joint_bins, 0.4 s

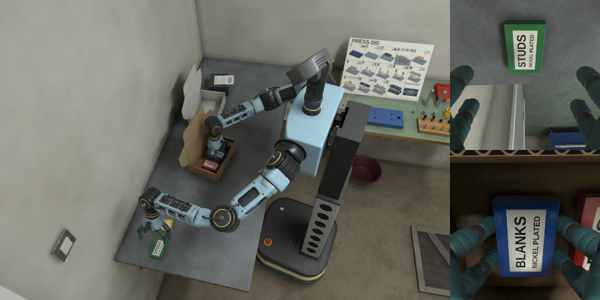R joints 49 3 -66 66 45 -90 -36, 482 12 18, 0 0 -100, -1 100 0, 49, tips 19 -31 131, 19 34 131, -19 33 131, -19 -32 131. L joints 45 59 -42 68 49 -91 8, 492 557 104, -5 30 -95, -99 -14 0, 95, tips 19 55 131, 19 -55 131, -19 -55 131, -19 56 131. Torso joints 742. Base. Camera -102 936 1462, 30 -53 -79, -90 -43 -6

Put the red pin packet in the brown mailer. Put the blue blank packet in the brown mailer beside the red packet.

129 129 129 131 129 125 129 124 128 115 130 128 147 131 128 146 131 128 111 131 121 115 124 97 121 156 120 150 128 114 128 128 141 128 128 141 128 128 115 128 128 128 128 128
